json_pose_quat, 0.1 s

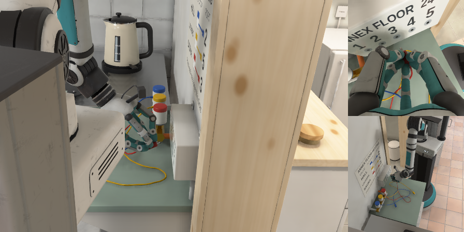R 480 -52 107, 4 -69 -73, -44 64 -63, 15, tips 0 -19 146, 12 -3 146, 10 11 146, -9 10 144, -11 -4 146. Base. Camera -324 -282 625, 87 18 -46, 23 -97 6
{"arm": {"position": [0.480, -0.052, 0.107], "rotation": [0.065, 0.219, -0.903, 0.364], "gripper": 0.015, "thumb": [0.000, -0.019, 0.146], "index": [0.012, -0.003, 0.146], "middle": [0.010, 0.011, 0.146], "ring": [-0.009, 0.010, 0.144], "little": [-0.011, -0.004, 0.146]}, "base": [0.000, 0.000, 0.000]}

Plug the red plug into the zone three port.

{"arm": {"position": [0.482, -0.065, 0.104], "rotation": [0.066, 0.221, -0.901, 0.368], "gripper": 0.026, "thumb": [0.000, 0.011, 0.124], "index": [-0.028, 0.009, 0.107], "middle": [-0.017, -0.022, 0.108], "ring": [0.014, -0.020, 0.111], "little": [0.027, 0.008, 0.107]}}
